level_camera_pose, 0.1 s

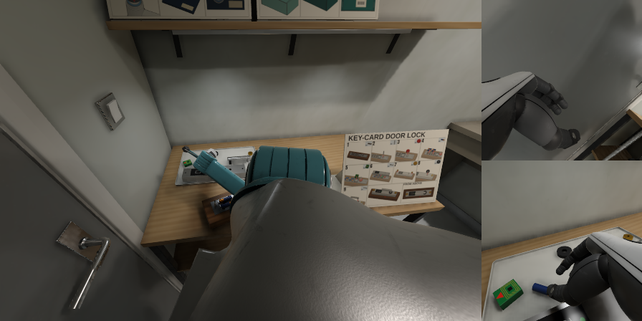R -190 518 607, -57 73 38, 56 1 83, 10, tips 15 29 124, 15 65 125, 6 44 74. L -121 605 -329, -10 18 98, 99 1 10, 38, tips 15 -20 124, 21 -74 125, 4 -74 125. Base. Head -76 40. Camera 1395, 0 65 76, 100 0 0
R452629402443573538556501583010t500500500i500500500m500500500 L470651168490518598599501510038t500500500i500500500m500500500 B500500500 E500500

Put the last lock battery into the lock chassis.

R453630402443573539557500582011i500499500 L470651168490518598599501510039t500501500
